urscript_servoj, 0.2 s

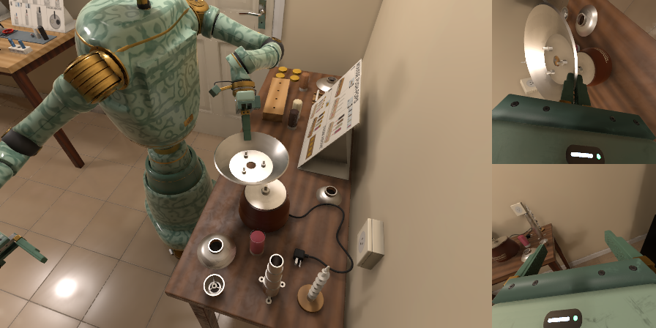R joints -44 25 76 91 -67 69 -96, 184 -677 214, 98 -6 -17, -7 -100 -3, 110. L joints 78 13 -73 113 -154 86 -79, 450 -114 258, 37 -59 -71, -38 61 -70, 4. Torso joints 318. Base. Camera 695 -649 792, -28 61 -74, 91 42 0
servoj([-0.7715, 0.4357, 1.3324, 1.5904, -1.1743, 1.2118, -1.6754]) # right
rq_move(0) # right
servoj([1.3694, 0.2337, -1.2668, 1.9688, -2.6870, 1.4943, -1.3709]) # left
rq_move(246) # left
set_torso([0.318])
set_base([0.000, 0.000, 0.0000])

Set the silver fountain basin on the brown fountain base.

servoj([-0.7720, 0.4338, 1.3328, 1.5948, -1.1749, 1.2094, -1.6729]) # right
servoj([1.3647, 0.2393, -1.2639, 1.9761, -2.6916, 1.4884, -1.3679]) # left
rq_move(255) # left
set_base([0.006, -0.005, -0.0453])
